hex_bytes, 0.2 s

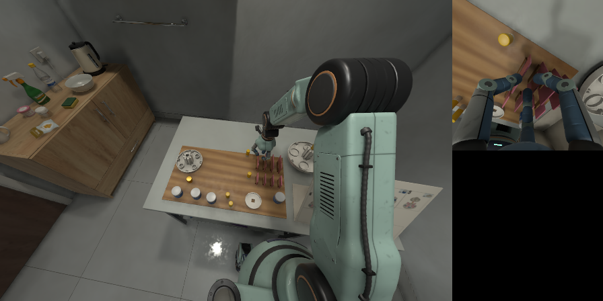R 188 676 430, 1 100 0, 99 -1 -15, 23, tips 0 -19 147, 17 10 147, -17 10 147. Base. Camera 1559, 0 83 56, 100 0 0

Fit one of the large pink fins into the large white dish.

7F07C4824800800800D5F800800800800800800800800800800800800
